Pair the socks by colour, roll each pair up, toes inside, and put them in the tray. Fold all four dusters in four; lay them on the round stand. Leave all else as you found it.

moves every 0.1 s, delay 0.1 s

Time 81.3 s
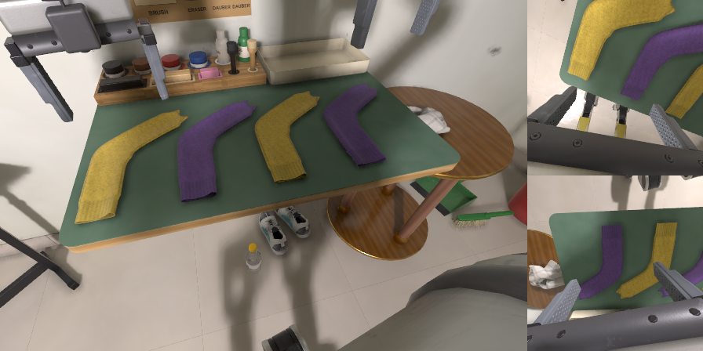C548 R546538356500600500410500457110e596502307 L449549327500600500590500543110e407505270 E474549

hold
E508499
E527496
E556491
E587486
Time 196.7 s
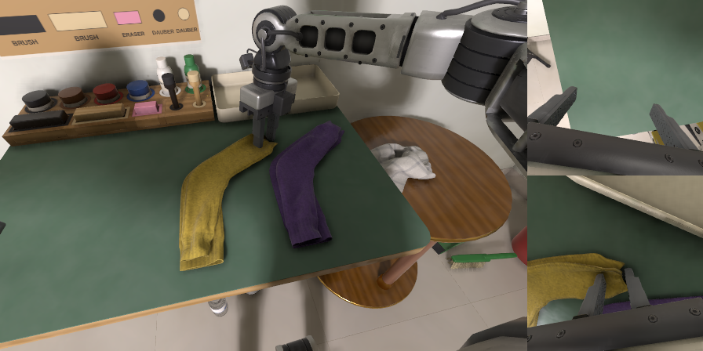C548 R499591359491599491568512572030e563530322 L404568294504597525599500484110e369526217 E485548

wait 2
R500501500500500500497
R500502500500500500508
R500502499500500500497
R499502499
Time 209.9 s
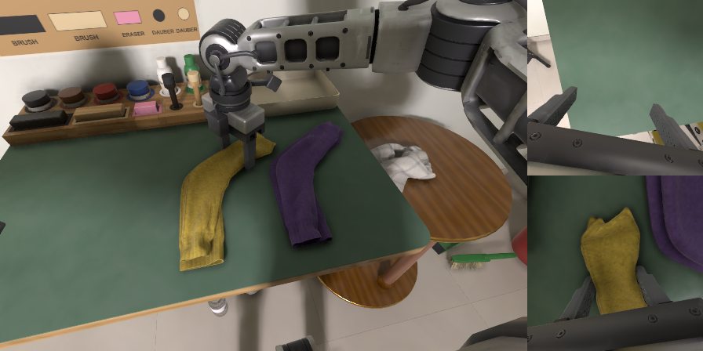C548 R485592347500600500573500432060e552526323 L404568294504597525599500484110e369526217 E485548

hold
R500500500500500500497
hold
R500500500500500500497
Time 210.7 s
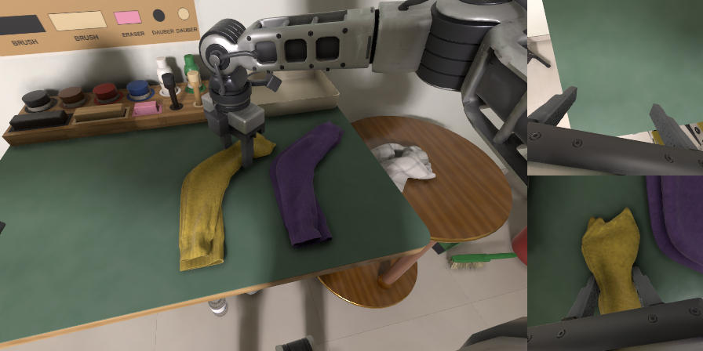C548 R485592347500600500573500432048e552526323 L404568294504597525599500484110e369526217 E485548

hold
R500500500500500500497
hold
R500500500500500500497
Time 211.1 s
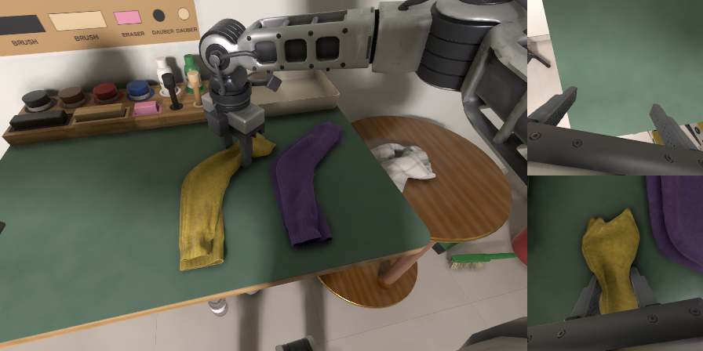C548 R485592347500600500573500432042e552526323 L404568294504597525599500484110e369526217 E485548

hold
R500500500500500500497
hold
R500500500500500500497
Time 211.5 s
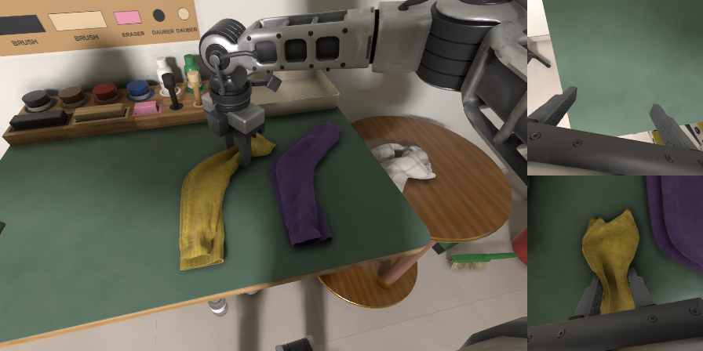C548 R485592347500600500573500432036e552526323 L404568294504597525599500484110e369526217 E485548

hold
R500500500500500500497
hold
R500500500500500500497
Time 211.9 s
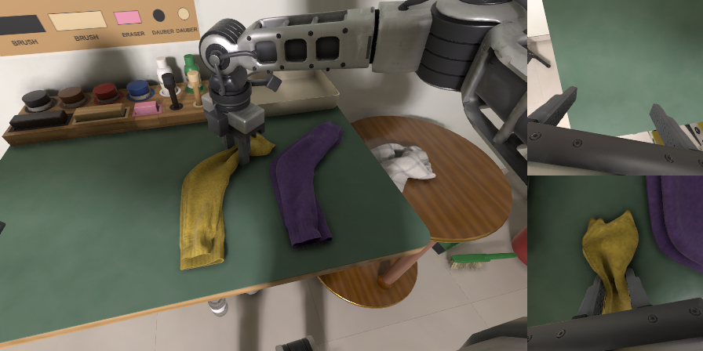C548 R485592347500600500573500432030e552526323 L404568294504597525599500484110e369526217 E485548

hold
R500500500500500500497
hold
R500500500500500500497
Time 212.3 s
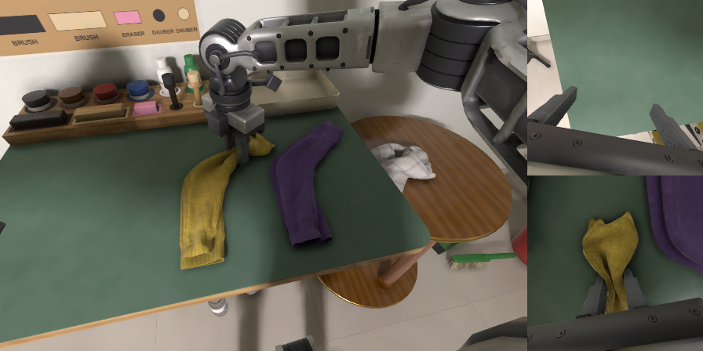C548 R485592347500600500573500432025e552526323 L404568294504597525599500484110e369526217 E485548

hold
R500501500500500500497
hold
R500500500500500500497
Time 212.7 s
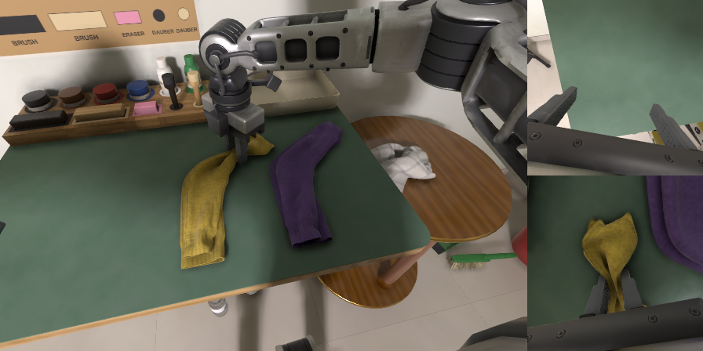C548 R485592347500600500573500432019e552526323 L404568294504597525599500484110e369526217 E485548

hold
R500500500500500500497
hold
R500500500500500500497
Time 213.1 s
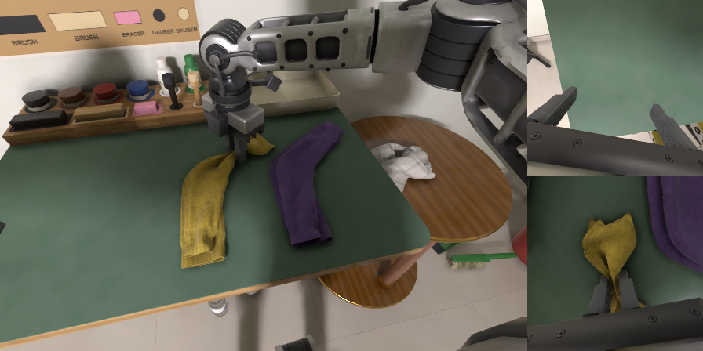C548 R485592347500600500573500432013e552526323 L404568294504597525599500484110e369526217 E485548

hold
R501500500500500500497
hold
hold
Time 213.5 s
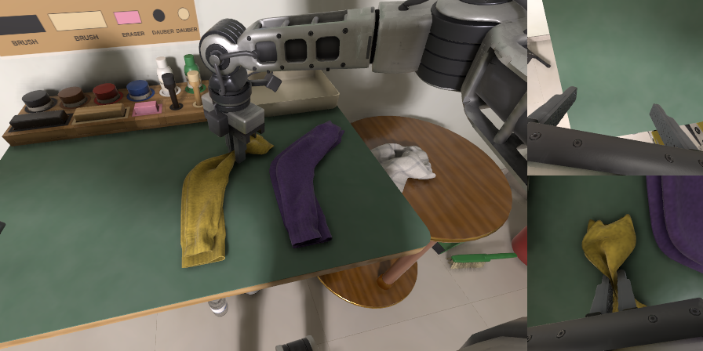C548 R485592347500600500573500432009e552526323 L404568294504597525599500484110e369526217 E485548

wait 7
R499496500
R499491501
R500485501
R500481500
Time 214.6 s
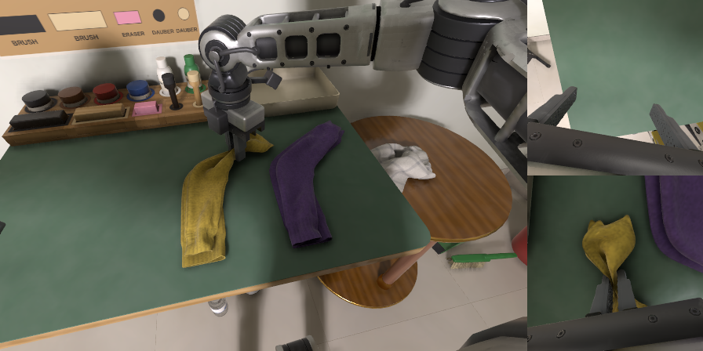C548 R485590347500600500573500432009e552525323 L404568294504597525599500484110e369526217 E485548

R499478500500498499500
R498477499499496499500
R496478496499494500500
R494479493500492500500
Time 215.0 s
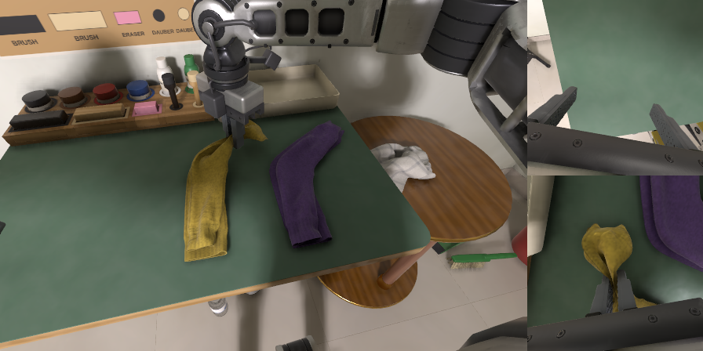C548 R485581347501600500575499434009e552521323 L404568294504597525599500484110e369526217 E485548

R492482491500492500500
R491485490500493500500
R492489491500495500500
R494491493500496500500
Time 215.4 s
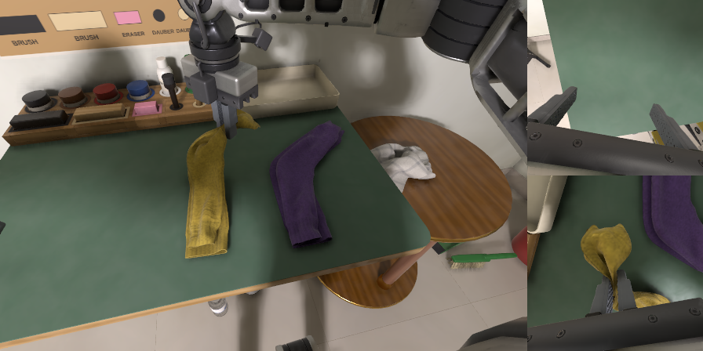C548 R482573344501600500582499442009e550517322 L404568294504597525599500484110e369526217 E485548

R497496497
R499499499
hold
hold
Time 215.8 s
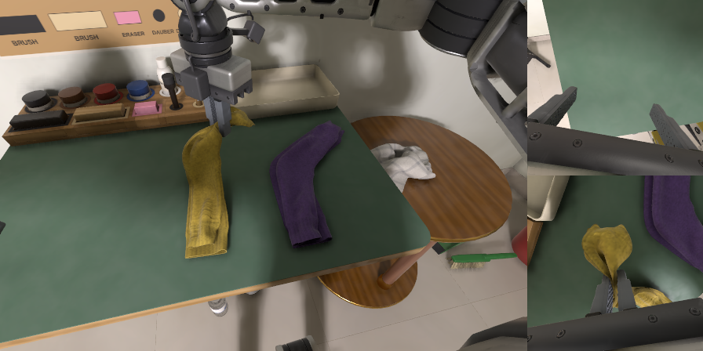C548 R480571342501600500584499445009e549516322 L404568294504597525599500484110e369526217 E485548

hold
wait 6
R500498500500498500500 L500500506502501500460
R500495500500496500500 L500499514505502501460
R500492500500494500500 L501498521508503502460
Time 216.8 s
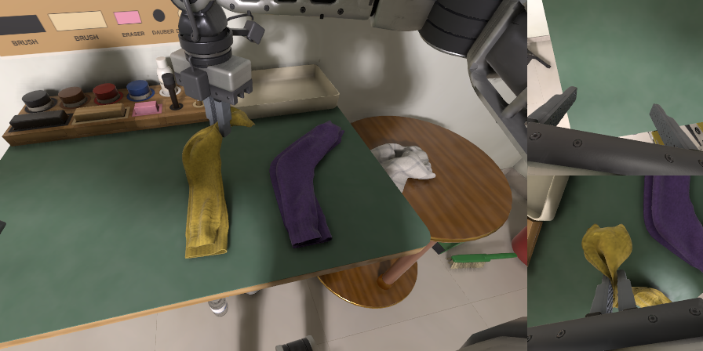C548 R480571342501600500584499446009e549516322 L404568295504596526599500483101e369526217 E485548

R501490499500492500500 L502496526511504502481
R501488499500491500500 L503495529512504503500
R501488499500491500500 L504495529513504503500e501495509
R501489499500490500500 L505495528513505503500e500496507
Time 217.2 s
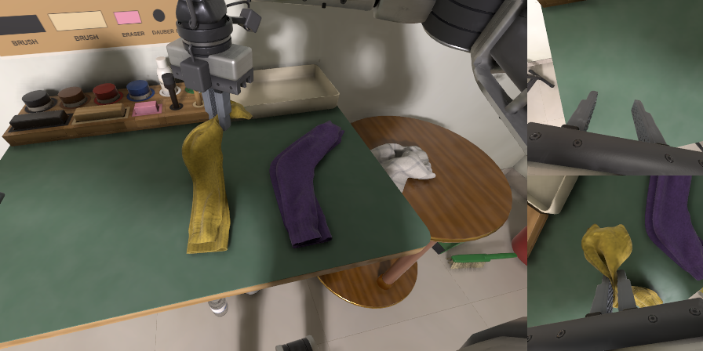C548 R480566341501600500590499457009e549513322 L405566307502591542597508478052e369525222 E485548

R501489499500490500500 L505493527513506503500
R500489499500491500497 L506493527512506503500
R501489499500491500500 L507492527512506503500
R501489499500491501500 L509491525512507502500
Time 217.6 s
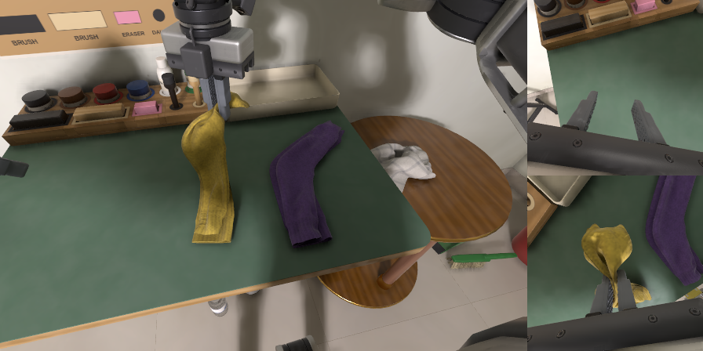C548 R480561341501600500595499470008e549511321 L407563319503581558595517472052e369524226 E485548

R501489500500491501500 L510490524512507502500
R501490500500490500500 L510490522512506503500
R501491499500490500500 L512490521512507503500
R501491499500490500500 L513490520512508502500
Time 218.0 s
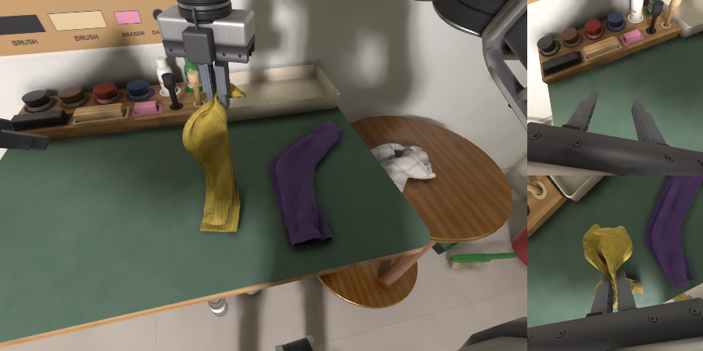C548 R481556341500600500599500484008e550510321 L412559329507570571591526466052e369525230 E485548

R501490500500491500500 L513489520511508502500
R501491500500491500500 L514490519511508502500
R501491499500490500500 L516490517511508502500
R502491499500490500500 L517489514511508503500
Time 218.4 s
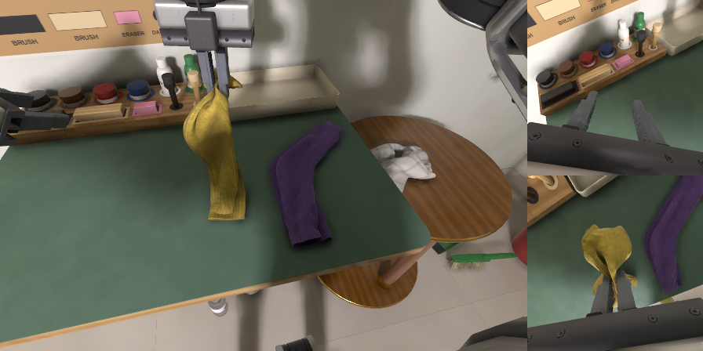C548 R481553341500600500600500496008e550509321 L417555337513559580586534461052e370525233 E485548

R502492499500491500500 L517489512511508503500
R501492500500491500500 L518489511511508502500
R501492500500490500500 L519489510510509502500
R501492500500490500500 L520490509510509502500
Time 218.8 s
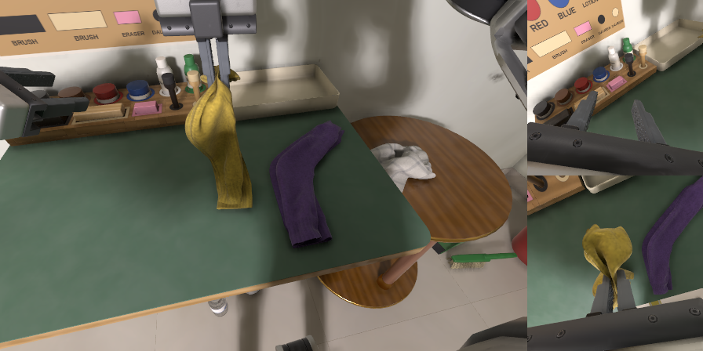C548 R482549340500600500599500512008e550507320 L426550343522545587579544457052e371526238 E485548

R502492500500491500500 L520490509511509502500
R502492500500491500500 L519491509510509502500
R502493500500491500500 L520491508510509502500
R502493500500490500500 L521491506510510502500
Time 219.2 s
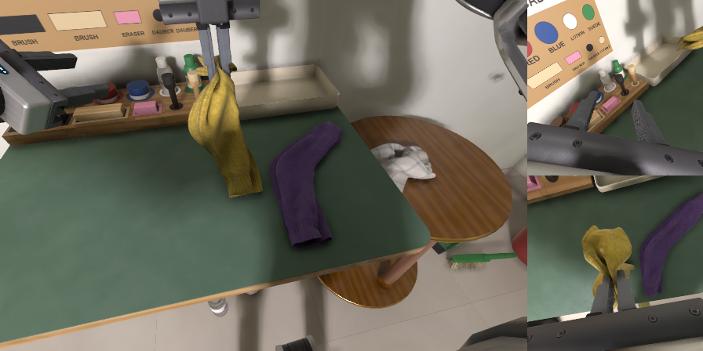C548 R483546340500600500597500524008e550506320 L433546346532534589572553454052e371528241 E485548

R502493500500490500500 L521491503510510502500
R502493500500491500500 L521491501509510502500
R502493500500491500500 L523492500509510502500
R502493500500490500500e501494498 L523493499509510502500
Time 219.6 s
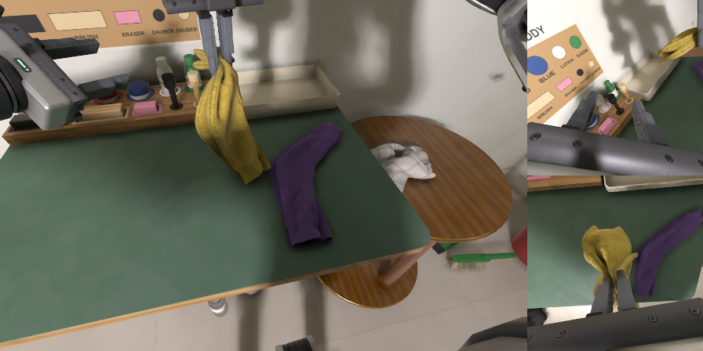C548 R484542340500600500592500539008e551505319 L444541348546521586562563452052e373531245 E485548

R502494500500490500500e502490497 L522494498510510502500
R502494500500491500500e502489496 L522494496510510503500
R503494501500491500500e501492497 L522495495509510503500
R503494501500490500500 L522496494508510502500
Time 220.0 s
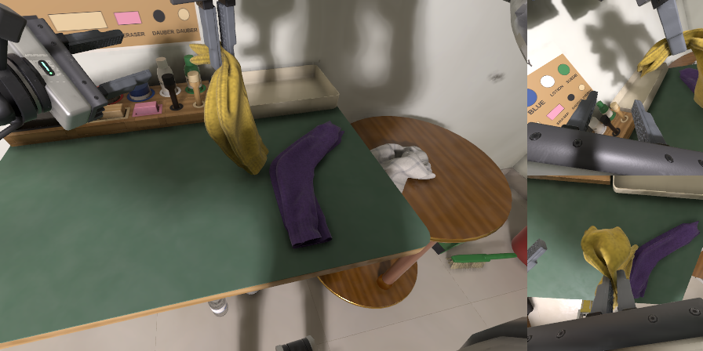C548 R484540340500600500587500550008e551502318 L452539347556511582553571453052e374533248 E485548

R503495501500490500500 L522496493508510502500
R502495500500491500500 L521497492508510502500
R502495500500492500500 L520497492508510502500
R502496500500493500500 L516498493506508501500
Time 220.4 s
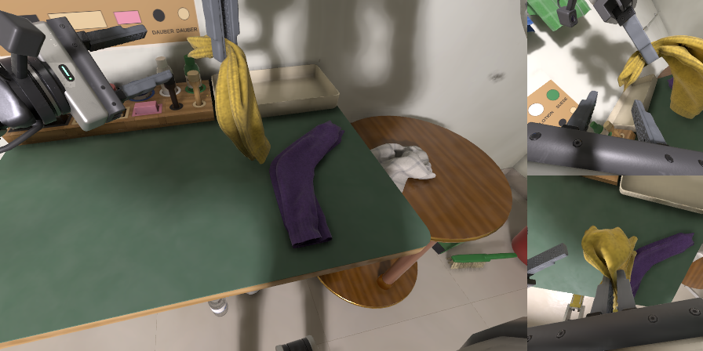C548 R486537341500600500579500562008e552501318 L462538344568504573544578455052e375535251 E485548

R501497501500495500500 L511499495504505501500
L506499497502503500500
L502500499501501500500
hold
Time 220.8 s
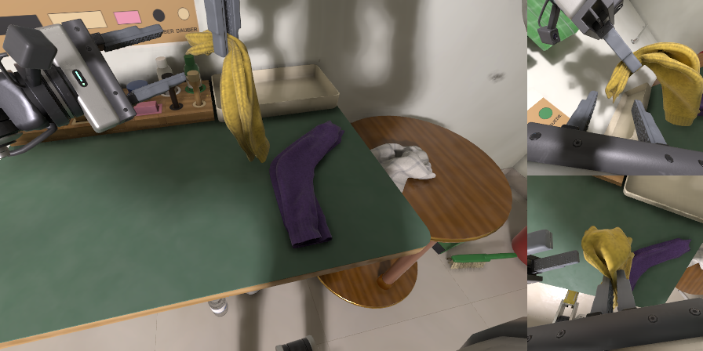C548 R486536341500600500574500567008e552501318 L467537342574500567539582457052e376537253 E485548

hold
hold
hold
hold
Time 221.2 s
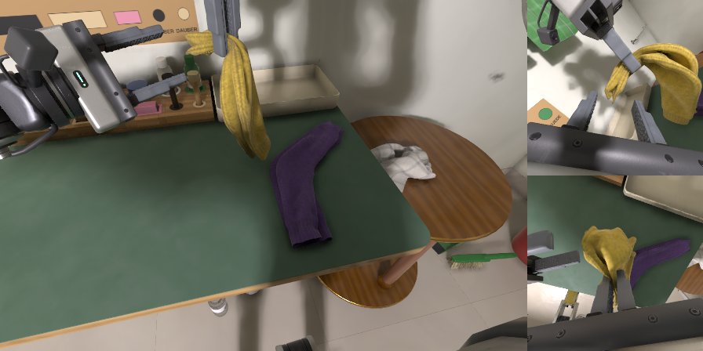C548 R486536341500600500574500567008e552501318 L467537342574500567539582457052e376537253 E485548

E501498
E509484
E521464
E529450
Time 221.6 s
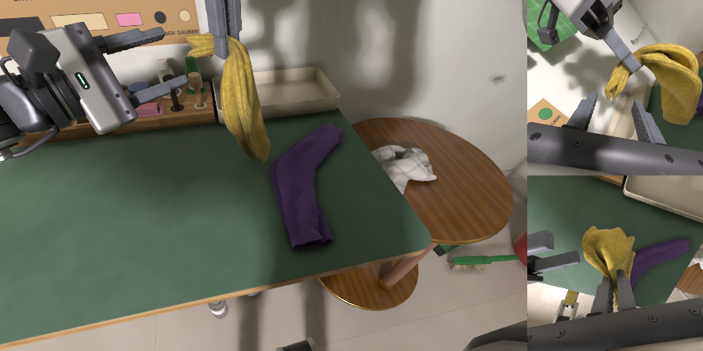C547 R487536341500600500575500566008e553501317 L468537342575500566538582457052e377537254 E486547

E525456
hold
hold
hold
